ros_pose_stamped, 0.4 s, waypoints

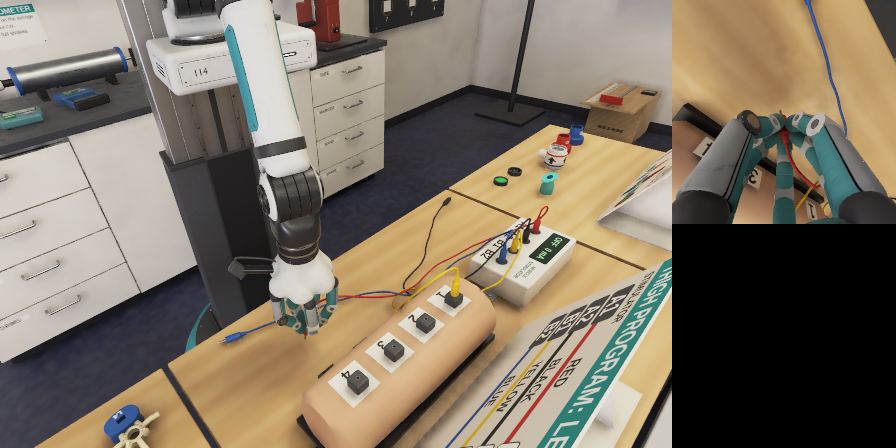R 583 -71 61, 0 -1 -100, -4 100 -1, 8, tips 0 -13 147, 13 -1 147, 6 10 148, -6 10 147, -12 -2 146. Base. Camera 1012 -244 581, -71 40 -58, 52 85 -6
pose: {position: {x: 0.5831, y: -0.0713, z: 0.0608}, orientation: {x: -0.022, y: 1.000, z: -0.006, w: 0.000}}
gripper: {position: 0.0079}
thumb: {thumb_x: 0.0000, thumb_y: -0.0128, thumb_z: 0.1473}
index: {index_x: 0.0125, index_y: -0.0011, index_z: 0.1473}
middle: {middle_x: 0.0064, middle_y: 0.0099, middle_z: 0.1476}
ring: {ring_x: -0.0060, ring_y: 0.0096, ring_z: 0.1475}
little: {little_x: -0.0118, little_y: -0.0019, little_z: 0.1464}
base: {forward: 0.0000, left: 0.0000, turn_left: 0.000}

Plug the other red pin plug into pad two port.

pose: {position: {x: 0.5832, y: -0.0713, z: 0.0608}, orientation: {x: -0.022, y: 1.000, z: -0.006, w: 0.000}}
gripper: {position: 0.0000}
thumb: {thumb_x: 0.0000, thumb_y: -0.0049, thumb_z: 0.1464}
index: {index_x: 0.0046, index_y: -0.0024, index_z: 0.1434}
middle: {middle_x: 0.0015, middle_y: 0.0012, middle_z: 0.1421}
ring: {ring_x: -0.0021, ring_y: 0.0010, ring_z: 0.1428}
little: {little_x: -0.0054, little_y: -0.0030, little_z: 0.1438}
base: {forward: -0.0001, left: -0.0002, turn_left: 0.000}
